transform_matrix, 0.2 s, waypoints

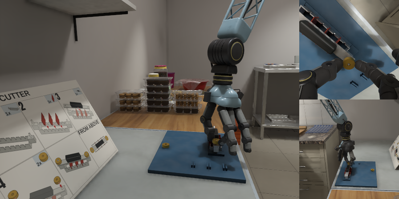R 681 -92 73, 8 3 -100, -30 95 0, 23, tips 0 -25 175, 30 95 176, 0 21 178, -30 94 177. Camera 1005 537 334, -16 -97 -19, -99 17 -2
matrix: -0.950 -0.300 0.082 0.681 -0.299 0.954 0.027 -0.092 -0.086 0.002 -0.996 0.073; gripper: 0.023; thumb: 0.000 -0.025 0.175; index: 0.030 0.095 0.176; middle: 0.000 0.021 0.178; ring: -0.030 0.094 0.177

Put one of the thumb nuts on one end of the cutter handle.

matrix: -0.954 -0.299 0.024 0.681 -0.298 0.953 0.049 -0.092 -0.037 0.039 -0.999 0.071; gripper: 0.024; thumb: 0.000 -0.026 0.175; middle: 0.000 0.022 0.178
